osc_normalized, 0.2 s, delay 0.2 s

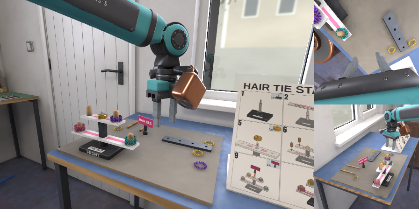R 564 -391 902, 0 1 -100, 89 -45 0, 52. Camera 124 -531 1059, 91 35 -23, 36 -93 3

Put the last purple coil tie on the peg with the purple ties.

[0.027, -0.192, -0.143, 0.000, 0.001, -0.027, 0.05]
